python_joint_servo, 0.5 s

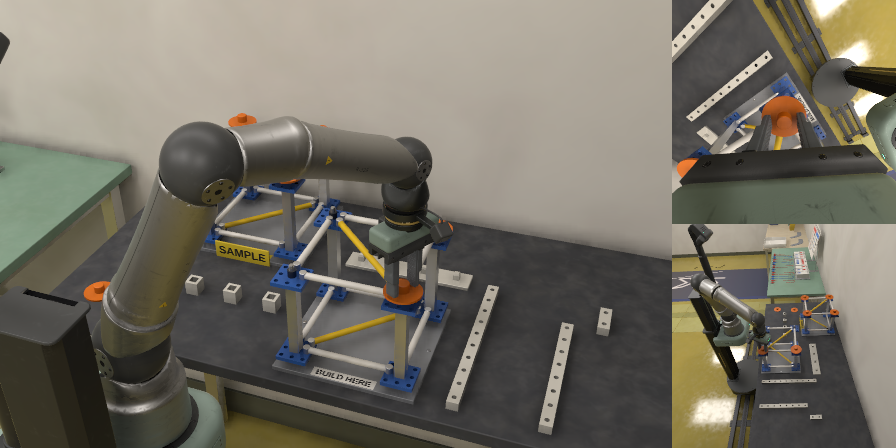R joints -73 -24 -109 109 -26 65 93, 321 -337 229, -1 0 -100, -87 49 1, 36. Torso joints 531. Base. Camera -714 -633 1032, 78 31 -54, 36 -93 -2
arm.servo_j([-1.272, -0.421, -1.902, 1.901, -0.449, 1.142, 1.624])
arm.gripper.move(0.036)
torso.move(0.531)
base.move(0.000, 0.000, 0.000)

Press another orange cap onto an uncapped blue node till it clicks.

arm.servo_j([-1.243, -0.319, -1.858, 1.871, -0.340, 1.203, 1.582])
